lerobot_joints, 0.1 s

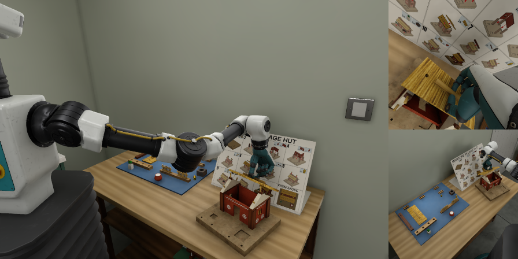R joints 24 65 54 51 -92 4, 285 -713 150, -49 27 -83, 63 -54 -56, 3, tips 18 31 107, 19 54 108, 6 45 63, -10 43 56, -22 42 51. Torso joints 385. Base. Camera -566 -598 665, 93 12 -33, 12 -99 -5
{"j1.pos": 23.8, "j2.pos": 65.0, "j3.pos": 53.7, "j4.pos": 51.4, "j5.pos": -92.0, "j6.pos": 3.7, "grip.pos": 3, "thumb_x.pos": 18.1, "thumb_y.pos": 31.3, "thumb_z.pos": 106.6, "index_x.pos": 19.1, "index_y.pos": 54.3, "index_z.pos": 107.6, "middle_x.pos": 6.4, "middle_y.pos": 44.7, "middle_z.pos": 63.0, "ring_x.pos": -10.1, "ring_y.pos": 42.6, "ring_z.pos": 55.7, "little_x.pos": -22.0, "little_y.pos": 42.3, "little_z.pos": 50.8, "t1.pos": 384.8, "forward.pos": 0.0, "left.pos": 0.0, "turn_left.pos": 0.0}

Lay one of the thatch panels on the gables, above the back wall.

{"j1.pos": 19.6, "j2.pos": 66.0, "j3.pos": 56.1, "j4.pos": 54.2, "j5.pos": -90.1, "j6.pos": 6.6, "grip.pos": 0, "thumb_x.pos": 18.2, "thumb_y.pos": 33.2, "thumb_z.pos": 105.3, "index_x.pos": 20.3, "index_y.pos": 47.8, "index_z.pos": 103.7, "middle_x.pos": 6.4, "middle_y.pos": 44.7, "middle_z.pos": 62.9, "ring_x.pos": -10.2, "ring_y.pos": 42.8, "ring_z.pos": 55.4, "little_x.pos": -21.5, "little_y.pos": 41.8, "little_z.pos": 51.1, "t1.pos": 384.8, "forward.pos": 0.0, "left.pos": 0.0, "turn_left.pos": 0.0}
